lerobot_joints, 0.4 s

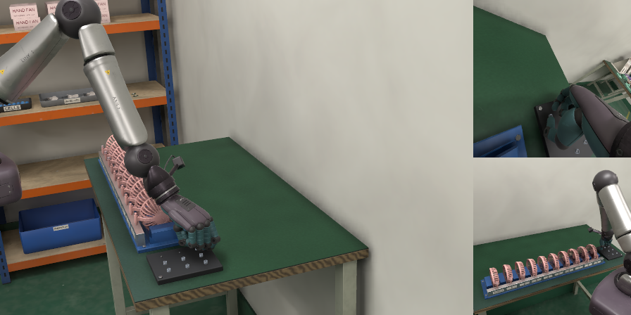R joints 24 54 -28 107 -24 -12 56, 401 -391 790, 0 1 -100, 42 -91 -1, 5, tips 18 32 106, 18 62 108, 6 43 74, -10 41 66, -22 39 59. Torso joints 677. Base. Camera -249 -1376 1408, 58 74 -32, 77 -63 -5
{"j1.pos": 23.6, "j2.pos": 54.2, "j3.pos": -28.4, "j4.pos": 107.0, "j5.pos": -24.4, "j6.pos": -12.0, "j7.pos": 56.5, "grip.pos": 6, "thumb_x.pos": 17.5, "thumb_y.pos": 32.1, "thumb_z.pos": 106.4, "index_x.pos": 17.8, "index_y.pos": 62.0, "index_z.pos": 107.9, "middle_x.pos": 6.2, "middle_y.pos": 43.1, "middle_z.pos": 74.0, "ring_x.pos": -9.7, "ring_y.pos": 40.5, "ring_z.pos": 65.7, "little_x.pos": -21.5, "little_y.pos": 38.8, "little_z.pos": 59.4, "t1.pos": 677.1, "forward.pos": 0.0, "left.pos": 0.0, "turn_left.pos": 0.0}

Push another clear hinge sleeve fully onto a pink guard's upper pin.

{"j1.pos": 22.5, "j2.pos": 54.4, "j3.pos": -29.3, "j4.pos": 107.1, "j5.pos": -23.5, "j6.pos": -11.6, "j7.pos": 56.6, "grip.pos": 0, "thumb_x.pos": 17.5, "thumb_y.pos": 37.1, "thumb_z.pos": 106.3, "index_x.pos": 18.8, "index_y.pos": 57.0, "index_z.pos": 107.9, "middle_x.pos": 6.2, "middle_y.pos": 43.3, "middle_z.pos": 74.3, "ring_x.pos": -9.7, "ring_y.pos": 40.6, "ring_z.pos": 65.7, "little_x.pos": -21.4, "little_y.pos": 38.8, "little_z.pos": 59.5, "t1.pos": 677.1, "forward.pos": 0.0, "left.pos": 0.0, "turn_left.pos": 0.0}
